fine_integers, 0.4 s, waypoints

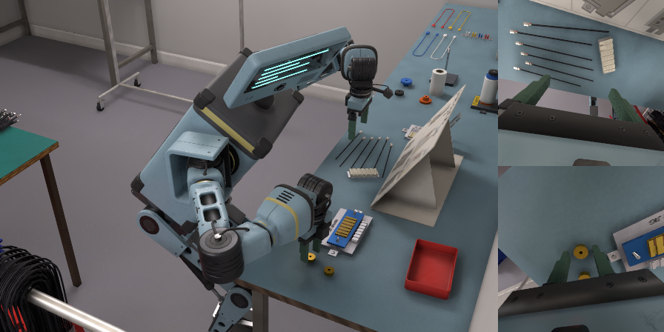R 390 -262 29, -1 0 -100, 37 93 0, 42. L 397 253 135, 2 0 -100, -12 -99 0, 110. Base. Camera 673 -1390 1091, -31 77 -56, 93 36 -2
39007,-26209,2916,-5978,-30779,40,4224,39726,25349,13516,31360,-1858,245,11000,0,0,0

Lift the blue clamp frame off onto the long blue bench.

41042,-20503,6699,-11391,-29221,13,6429,39721,25366,13514,31357,-1858,247,11000,-13,17,1
